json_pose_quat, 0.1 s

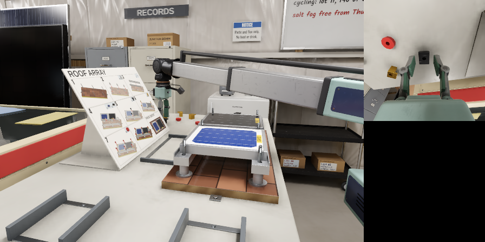R 652 810 921, 0 0 -100, -97 23 0, 44. Base. Camera -477 494 1157, 96 19 -22, 20 -98 0
{"arm": {"position": [0.652, 0.810, 0.921], "rotation": [0.001, 0.622, -0.783, 0.000], "gripper": 0.044}, "base": [0.000, 0.000, 0.000]}

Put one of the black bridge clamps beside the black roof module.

{"arm": {"position": [0.652, 0.810, 0.913], "rotation": [0.001, 0.617, -0.787, 0.000]}}
